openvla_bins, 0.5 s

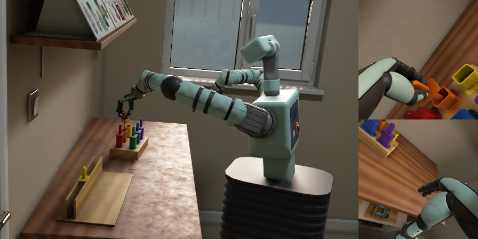R 117 -40 2234, -8 96 25, -93 -17 33, 81, tips 13 -10 103, 18 89 104, 3 90 105. L -241 -15 2048, -11 96 26, 98 15 -14, 5, tips 13 -30 104, 19 -47 105, 4 -47 105. Base. Camera 691, 8 -96 -26

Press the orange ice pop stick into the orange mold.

128 128 128 128 128 128 255 128 128 128 128 128 128 128 128 128 126 157 136 127 133 133 0 128 128 128 128 128 128 128 128 128 128 128 128
